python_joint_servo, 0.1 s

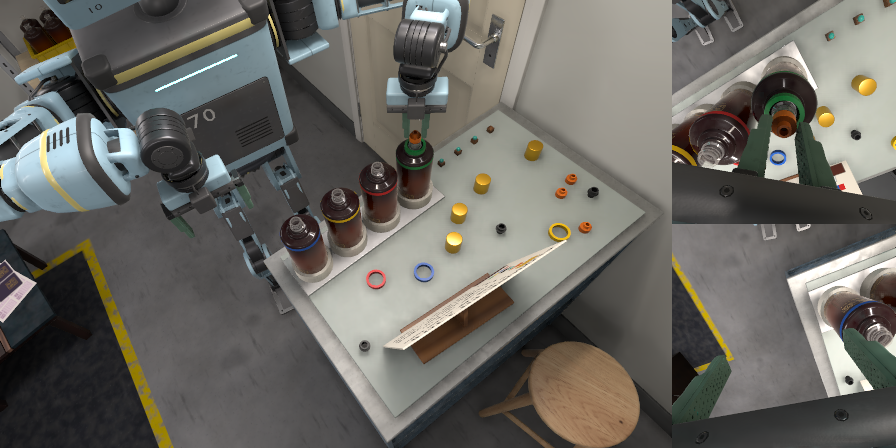R joints 124 29 -97 115 -69 86 -96, 355 -86 288, 0 0 -100, 0 100 0, 110. L joints 107 73 -84 123 98 -99 15, 353 347 249, 0 0 -100, 57 82 0, 24. Torso joints 506. Base. Camera 863 -2 910, -51 13 -85, 45 88 -14
right.servo_j([2.162, 0.514, -1.686, 2.011, -1.207, 1.499, -1.676])
right.gripper.move(0.110)
left.servo_j([1.869, 1.280, -1.475, 2.148, 1.715, -1.724, 0.270])
left.gripper.move(0.024)
torso.move(0.506)
base.move(0.000, 0.000, 0.000)

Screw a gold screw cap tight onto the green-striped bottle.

right.servo_j([2.161, 0.514, -1.687, 2.011, -1.207, 1.498, -1.677])
left.servo_j([1.867, 1.279, -1.475, 2.147, 1.714, -1.724, 0.269])
